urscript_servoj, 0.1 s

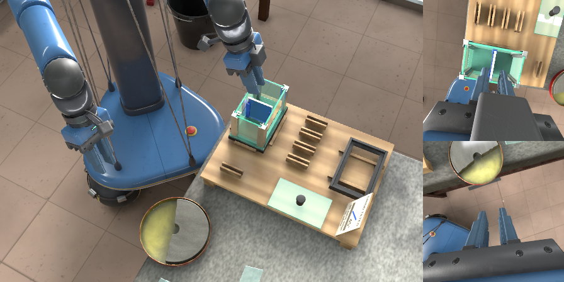R joints -10 1 98 0 -77 150, 517 -140 181, 37 6 -93, 60 -77 19, 22. L joints -5 -7 111 -15 -90 47, 440 244 204, 24 24 -94, 69 -72 -1, 20. Torso joints 826. Base. Camera 1075 -43 1091, -50 14 -85, 31 95 -3
servoj([-0.1718, 0.0096, 1.7096, 0.0007, -1.3359, 2.6186]) # right
rq_move(195) # right
servoj([-0.0797, -0.1286, 1.9383, -0.2601, -1.5784, 0.8127]) # left
rq_move(202) # left
set_torso([0.826])
set_base([0.000, 0.000, 0.0000])

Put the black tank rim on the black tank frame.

servoj([-0.1803, 0.0078, 1.7145, -0.0053, -1.3384, 2.6267]) # right
servoj([-0.0704, -0.1327, 1.9413, -0.2554, -1.5740, 0.8053]) # left
set_base([-0.003, 0.006, -0.0009])
